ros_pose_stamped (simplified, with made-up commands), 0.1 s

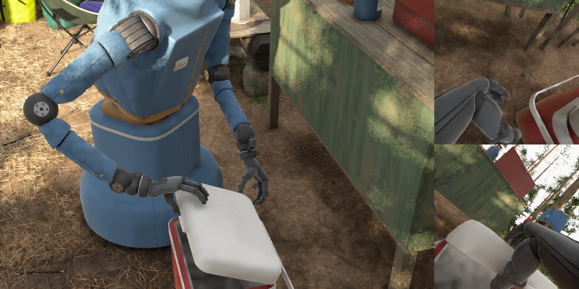R 448 -350 422, 61 23 -76, 65 42 64, 81, tips 17 -3 123, 28 94 125, 6 95 125, -17 95 121. L 475 -38 253, 4 -81 -59, -68 -45 58, 65, tips 17 -6 123, 27 -87 125, 6 -88 125, -16 -88 121. Camera 1216 -1414 1458, -45 71 -54, 85 53 -2
right_pose: {position: {x: 0.4477, y: -0.3499, z: 0.4224}, orientation: {x: 0.469, y: 0.812, z: 0.268, w: 0.219}}
right_gripper: {position: 0.0805}
right_thumb: {thumb_x: 0.0169, thumb_y: -0.0026, thumb_z: 0.1234}
right_index: {index_x: 0.0279, index_y: 0.0942, index_z: 0.1251}
right_middle: {middle_x: 0.0056, middle_y: 0.0947, middle_z: 0.1246}
right_ring: {ring_x: -0.0169, ring_y: 0.0946, ring_z: 0.1208}
left_pose: {position: {x: 0.4747, y: -0.0378, z: 0.2531}, orientation: {x: 0.833, y: -0.316, z: 0.180, w: 0.417}}
left_gripper: {position: 0.0650}
left_thumb: {thumb_x: 0.0169, thumb_y: -0.0061, thumb_z: 0.1233}
left_index: {index_x: 0.0273, index_y: -0.0874, index_z: 0.1249}
left_middle: {middle_x: 0.0056, middle_y: -0.0877, middle_z: 0.1246}
left_ring: {ring_x: -0.0162, ring_y: -0.0876, ring_z: 0.1210}

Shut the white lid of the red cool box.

right_pose: {position: {x: 0.4345, y: -0.3633, z: 0.3839}, orientation: {x: 0.470, y: 0.786, z: 0.326, w: 0.235}}
right_gripper: {position: 0.0780}
right_thumb: {thumb_x: 0.0169, thumb_y: 0.0004, thumb_z: 0.1234}
right_index: {index_x: 0.0280, index_y: 0.0937, index_z: 0.1249}
right_middle: {middle_x: 0.0056, middle_y: 0.0948, middle_z: 0.1246}
right_ring: {ring_x: -0.0168, ring_y: 0.0947, ring_z: 0.1208}
left_pose: {position: {x: 0.4837, y: -0.0380, z: 0.2419}, orientation: {x: 0.828, y: -0.253, z: 0.192, w: 0.462}}
left_gripper: {position: 0.0648}
left_thumb: {thumb_x: 0.0170, thumb_y: -0.0059, thumb_z: 0.1233}
left_index: {index_x: 0.0269, index_y: -0.0869, index_z: 0.1242}
left_middle: {middle_x: 0.0056, middle_y: -0.0879, middle_z: 0.1246}
left_ring: {ring_x: -0.0164, ring_y: -0.0874, ring_z: 0.1210}
